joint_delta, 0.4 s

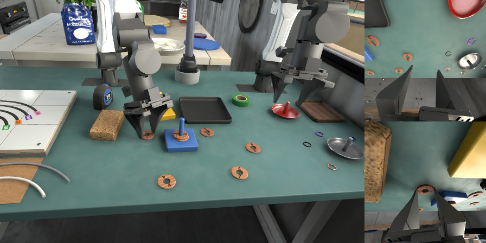R joints 24 11 120 22 84 -12, 391 -143 14, 37 28 -89, -60 80 0, 39. L joints 14 12 90 65 91 3, 389 220 124, 23 -4 -97, 19 98 1, 58. Camera 904 -108 391, -83 10 -55, 7 100 7

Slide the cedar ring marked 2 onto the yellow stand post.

R500471449623500500490
